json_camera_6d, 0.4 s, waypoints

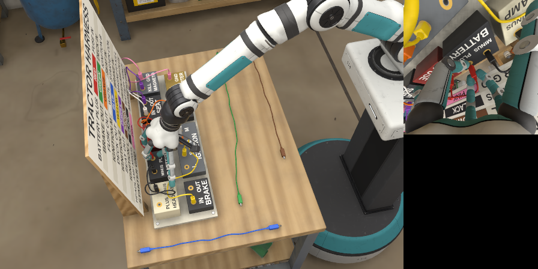R -144 56 1260, -37 57 73, -91 -7 -40, 21, tips 0 -18 147, 113 -37 129, 11 15 147, -11 15 147, -113 -36 129. Base. Camera 1171, -5 -55 -84
{"arm": {"position": [-0.144, 0.056, 1.260], "rotation": [0.180, 0.817, -0.548, -0.913, -0.069, -0.402], "gripper": 0.021, "thumb": [0.000, -0.018, 0.147], "index": [0.113, -0.037, 0.129], "middle": [0.011, 0.015, 0.147], "ring": [-0.011, 0.015, 0.147], "little": [-0.113, -0.036, 0.129]}, "base": [0.000, 0.000, 0.000]}

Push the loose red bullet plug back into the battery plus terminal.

{"arm": {"position": [-0.139, 0.054, 1.258], "rotation": [0.179, 0.819, -0.545, -0.974, 0.070, -0.214], "gripper": 0.007, "thumb": [0.000, -0.018, 0.146], "index": [0.113, -0.037, 0.129], "middle": [-0.005, 0.013, 0.140], "ring": [0.006, 0.011, 0.140], "little": [-0.113, -0.036, 0.129]}, "base": [0.000, 0.000, 0.000]}
